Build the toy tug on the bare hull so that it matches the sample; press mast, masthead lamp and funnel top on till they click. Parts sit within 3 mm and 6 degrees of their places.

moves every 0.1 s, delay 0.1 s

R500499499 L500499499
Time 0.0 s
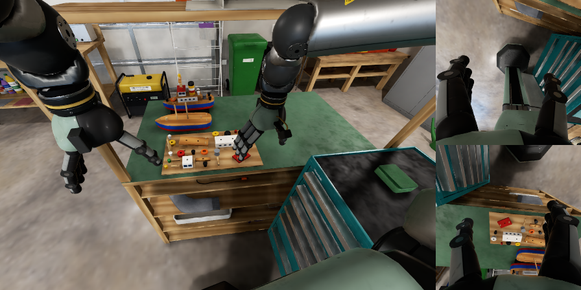C544 R532592340501600500404501470126t500425645i523574647m500574647r477574647e596503305 L447570301500600500595500531126t500576645i523426647m500426647r477426647e395488247 E483544

R504498498 L497501497500498500500
R511497497 L492503494500496500500
R521496495e513495485 L485506491500492500500
R531494494e518490475 L479509487500487500500
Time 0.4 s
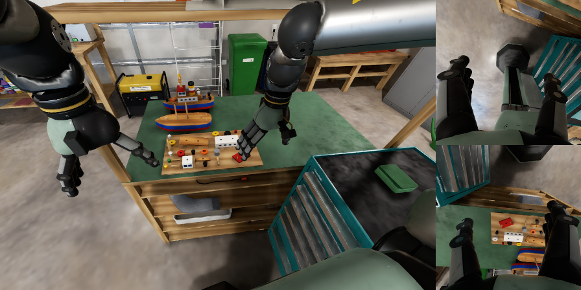C545 R536591340501600500404501471126t500425645i523574647m500574647r477574647e598503304 L445571300500600500594500535126t500576645i523426647m500426647r477426647e393489246 E483544

R538492493e522494471 L474510484501485500500
R541492492e522494468 L471511484501484500500e480510482
R543492493500500500500e519492466 L471512484500483500500e484505478
R542491494e515492467 L471512484500483500500e485506479
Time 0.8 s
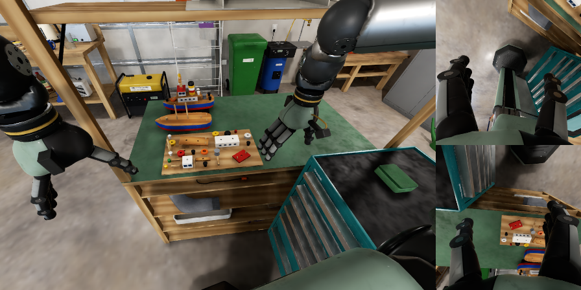C544 R553588337500600500404500470126t500425645i523574647m500574647r477574647e608500291 L433576294500600500583499556126t500576645i523426647m500426647r477426647e384493239 E483544

R536493494e511495473 L472512484500484501500
R528494495e507495479 L471512484500484501500
R519496497e502494486 L474511486500486500500
R512497498500500499500e498493490 L479509489500488500500
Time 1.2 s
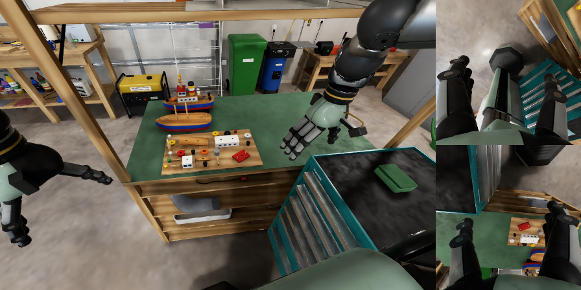C544 R567586335499600500404500470126t500425645i523574647m500574647r477574647e614499278 L421581287500600500567500574126t500576645i523426647m500426647r477426647e376498230 E483544

R506498498e497494495 L485506492500491501500
Re498497499 L492503495500495501500
L497501497
L499500498
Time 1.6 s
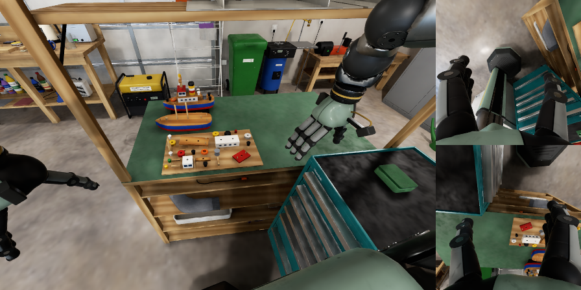C544 R570585335500600500404500470126t500425645i523574647m500574647r477574647e614497275 L416584285500600500558500581126t500576645i523426647m500426647r477426647e372502226 E483544

L500499498500500500500
hold
L500499499
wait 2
R500499498 L500499498
hold
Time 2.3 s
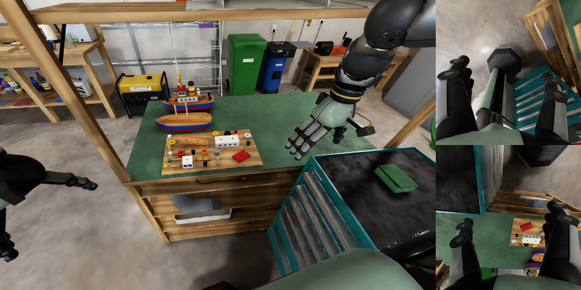C544 R570585335500600500404500470126t500425645i523574647m500574647r477574647e614497275 L416584285500600500558500581126t500576645i523426647m500426647r477426647e372502225 E483544

hold
L500499499
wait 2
B499503497
B498508493
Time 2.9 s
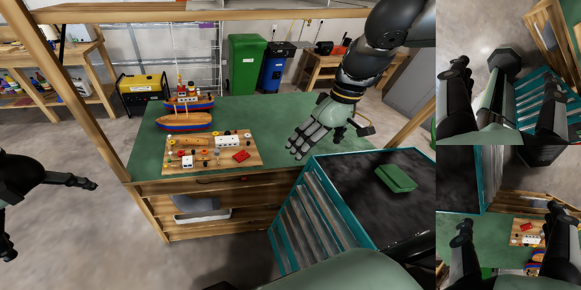C544 R570585335500600500404500470126t500425645i523574647m500574647r477574647e614497275 L415584284500600500558500581126t500576645i523426647m500426647r477426647e372502225 E483544

B497514488
B496520484
B496526479
B495531474
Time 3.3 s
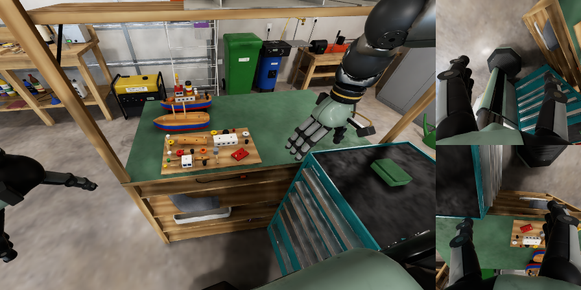C545 R570585335500600500404500470126t500425645i523574647m500574647r477574647e613497275 L415584284500600500558500581126t500576645i523426647m500426647r477426647e371502225 E483544

B494535470
R500499499 B492540466
B492545462
B492548459
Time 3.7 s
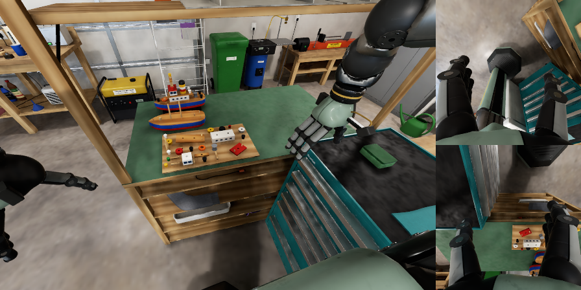C545 R570585335500600500404500470126t500425645i523574647m500574647r477574647e613496275 L415584284500600500558500582126t500576645i523426647m500426647r477426647e371502225 E483544

B491552456
B490558452
B490561449
B490563447
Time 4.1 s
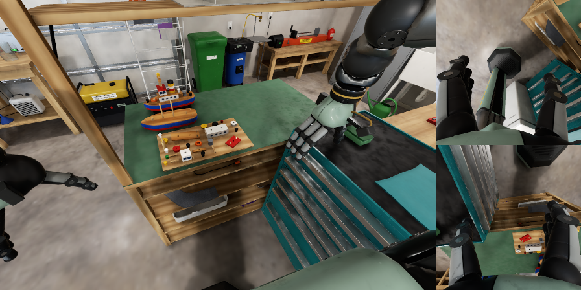C544 R570585335500600500404500470126t500425645i523574647m500574647r477574647e613496275 L415584284500600500558500581126t500576645i523426647m500426647r477426647e371502225 E483544

B490566444
B490567443
B489569441
B489571440
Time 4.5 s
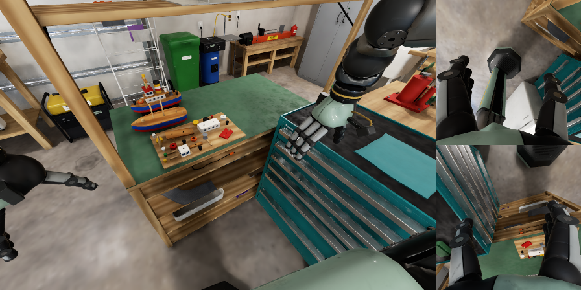C544 R570585335500600500404500470126t500425645i523574647m500574647r477574647e614497276 L415584285500600500558500581126t500576645i523426647m500426647r477426647e372502226 E483544

B489572440
B489573439
B489572439
B489571440
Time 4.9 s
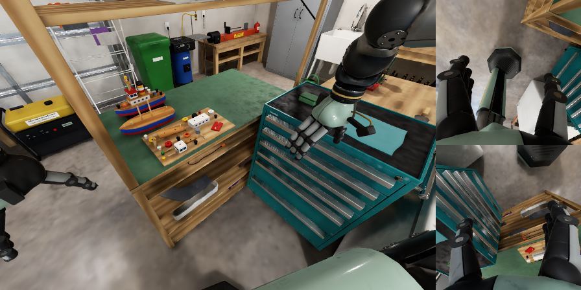C544 R570585335500600500404500470126t500425645i523574647m500574647r477574647e614497276 L415584285500600500558500581126t500576645i523426647m500426647r477426647e372502226 E483544

B489571441
B490570441
B490568442
B490565445
